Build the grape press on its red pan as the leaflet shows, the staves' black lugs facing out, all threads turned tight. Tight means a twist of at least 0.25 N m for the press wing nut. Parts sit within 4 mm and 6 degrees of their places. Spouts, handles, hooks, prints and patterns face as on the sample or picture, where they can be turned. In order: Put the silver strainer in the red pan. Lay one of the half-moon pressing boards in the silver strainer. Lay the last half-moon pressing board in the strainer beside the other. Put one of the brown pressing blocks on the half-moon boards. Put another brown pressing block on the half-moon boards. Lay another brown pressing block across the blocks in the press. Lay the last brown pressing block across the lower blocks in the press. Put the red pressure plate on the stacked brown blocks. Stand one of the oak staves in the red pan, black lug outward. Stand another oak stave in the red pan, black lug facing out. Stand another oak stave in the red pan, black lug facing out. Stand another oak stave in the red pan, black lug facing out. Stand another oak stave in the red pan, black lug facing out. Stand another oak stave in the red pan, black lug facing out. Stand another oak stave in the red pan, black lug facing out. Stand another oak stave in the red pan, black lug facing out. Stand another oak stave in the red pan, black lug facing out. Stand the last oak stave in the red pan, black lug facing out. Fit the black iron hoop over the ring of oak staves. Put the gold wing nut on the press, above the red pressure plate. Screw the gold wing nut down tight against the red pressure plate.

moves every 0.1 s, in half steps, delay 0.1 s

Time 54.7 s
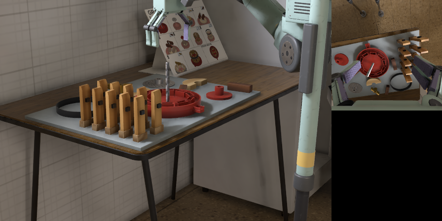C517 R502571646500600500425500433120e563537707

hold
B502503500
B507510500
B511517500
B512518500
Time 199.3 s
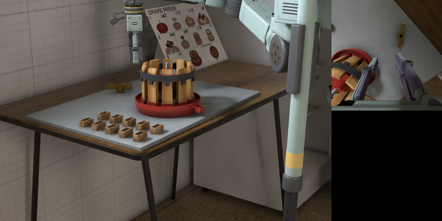C517 R469600723501600498496502600044e557551713

R438570550504514503500
R448566544502512502500
R465552528502508500500
R481536517504506501500
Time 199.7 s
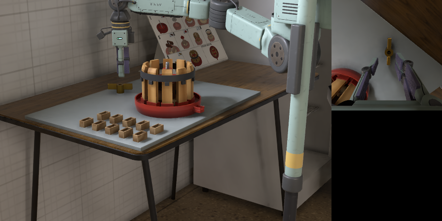C517 R459612732500600498504501600044e547558710

R491518506
hold
hold
hold
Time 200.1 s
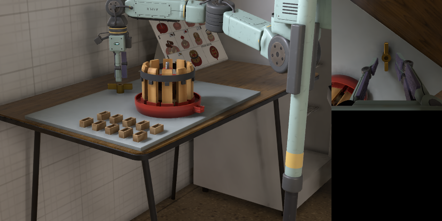C517 R457616733500600500506500600044e544561708

R502512500500502500500
R502526498500504500500
R500538498
R500540498
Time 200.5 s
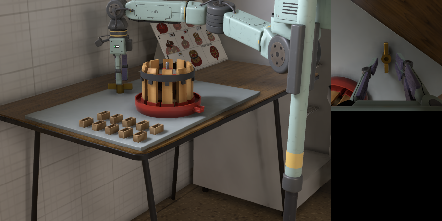C517 R457619733500600500508500600044e544562709

R500534500
R500522500500500502474
R498510500
R500504500
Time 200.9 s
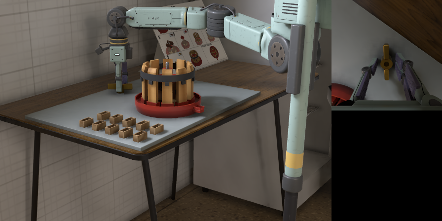C517 R457625733499600500508500600040e545565710

hold
hold
hold
R500482500
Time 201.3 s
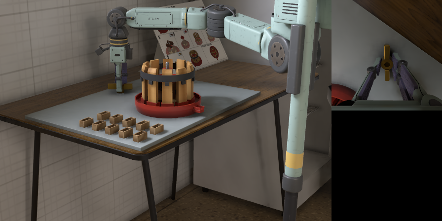C517 R457626733499600500508500600026e545565710

R502458498500498498500
R508424489500490500490
R516400478500480500500
R530394467500464500500
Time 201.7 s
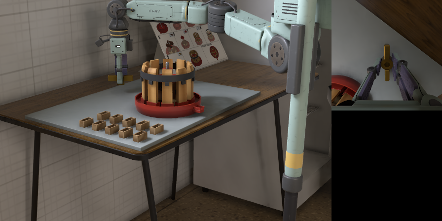C517 R459612731499600500500500600026e547558710

R541406454498452500500
R553420442498438500500
R559436431498428498500
R567446422500418498500
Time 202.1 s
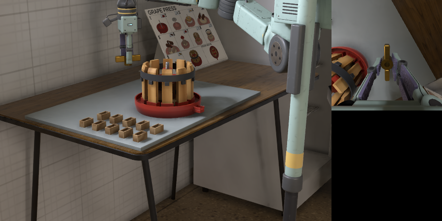C517 R469595719499600500458499591026e558549712

R569456421498416498500
R571460421498414498500
R572462417498410500500
R572464417498412498500
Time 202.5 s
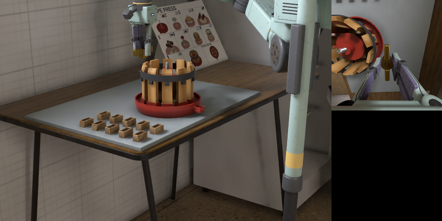C517 R484586702499600501413499550026e571546715

R572468417498412498500
R567480422498416498500e540490503
R559496431498426498500e536492502
R539512454496452497500e521508506
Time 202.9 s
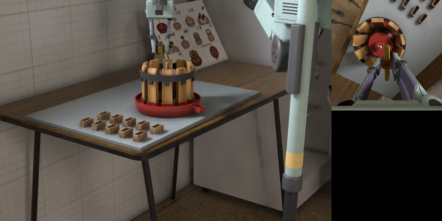C517 R496581688499600501400500498026e578545716

R518522477496476499500
R505516493498490500500
hold
R500500498
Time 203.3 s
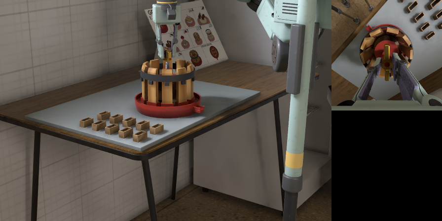C517 R500585683500600500402500481026e581547717

hold
hold
R500506500498502500500
R500514500498504500500
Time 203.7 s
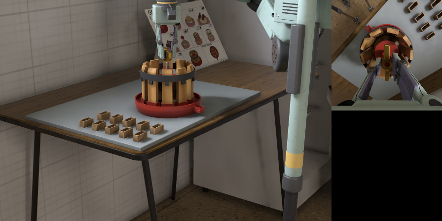C517 R500585683500600499402500481026e581547717

R500520500
R500520500
R500518500
R500516500
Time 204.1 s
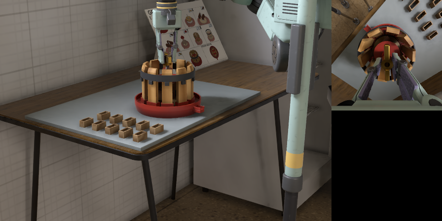C517 R500590683500600499402500482026e581549718

hold
hold
R498504500500516500500
R498504500500536500500
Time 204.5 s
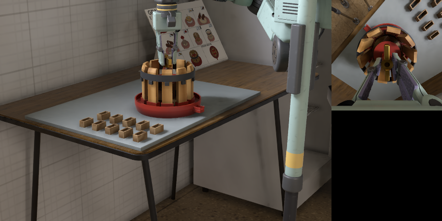C517 R500590683500600499401500486026e581549718

R498504500500562500500
R498504500500582500500
R498504500500594500500
R498506500500596500500
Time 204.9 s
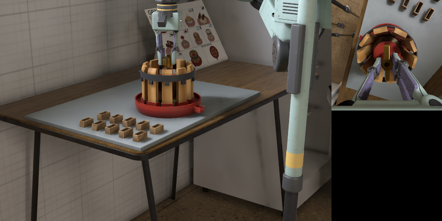C517 R500590683500600499408500539026e583543716

R498506500500596500500e505490497
R498506500500598500500
R498506500500590500500e500506502
R498506502500582500500e499508504
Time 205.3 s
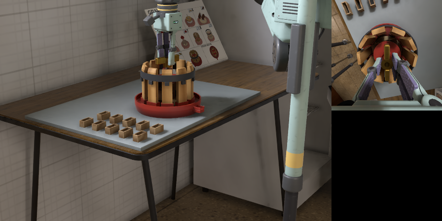C517 R500590683499600499447500585026e584540715

R498504502500558500500
R500504502500538500500
R500504502500520500500
hold
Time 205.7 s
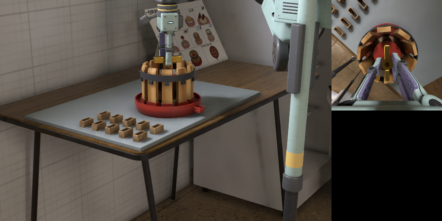C517 R500590682499600500482500598026e585539714

hold
R500504502500500500540
R500502502500500500540
R500496500500500500540
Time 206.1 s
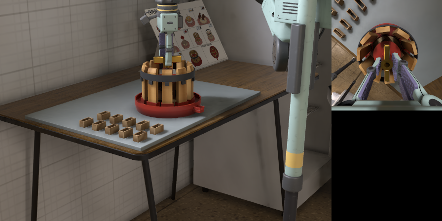C517 R500591683499600500482500598030e585539714

R500492500500500500540
R499496506500500500540
R496500511500500498500
R491500515
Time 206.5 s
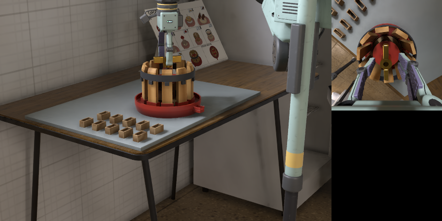C517 R500590684500600500482500598068e584539714

R483500513
R476500512
R469500513
R466500522
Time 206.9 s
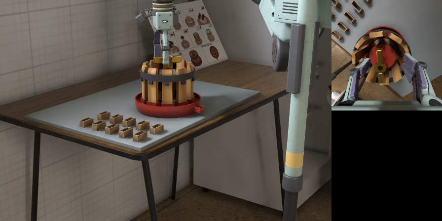C517 R495590687500600500482500598082e580540714

R465500535
R476500546500498500500
R491500551502496500500
R507500550502494502500
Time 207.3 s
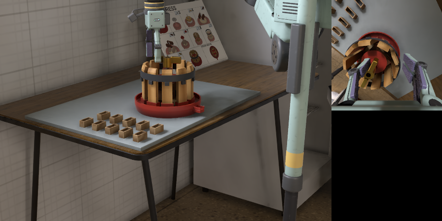C517 R490590694501600499481501598082e577541714

R523500543500492502500
R539500531500492500500
R546500514500490500500
R548500494500488500500
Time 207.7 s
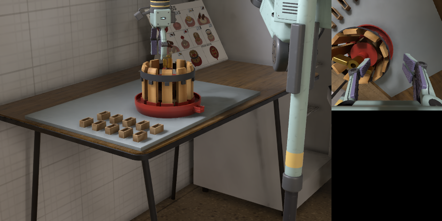C517 R497590702500600500475500597082e585543716

R543500477500488500500
R531500463500486498500
R517500452500486498500
R498500445500484500500
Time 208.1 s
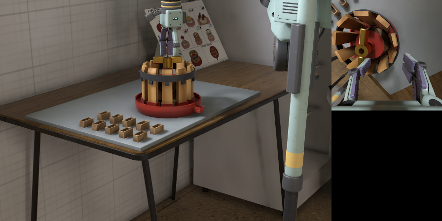C517 R503590697500600500467500594081e591543716

R479500448500484500500
R461500455500482500500
R449500467498482500500
R442500486498482500500
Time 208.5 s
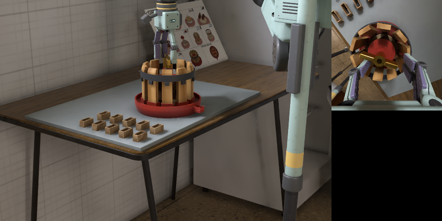C517 R497590686500600500454500589082e581542715

R440500504500480500500
R448500521500480500500
R460502533500480502500
R476502544500478502500
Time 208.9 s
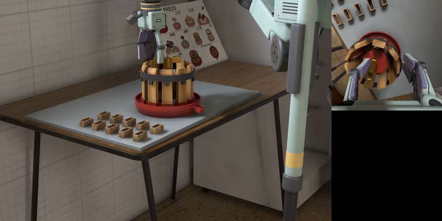C517 R486590689501600499441501581082e571544714

R492500547502478502500
R511500543502478500500
R527500531500476500500
R540500517500476500500
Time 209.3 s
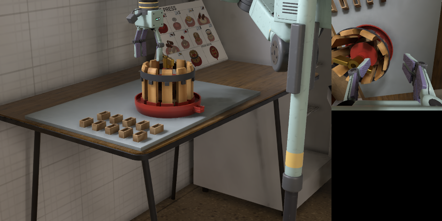C517 R486590697500600500430500571082e572546715

R547500500500476500500
R544498479500476500500
R537500464500474500500
R525500450500474500500
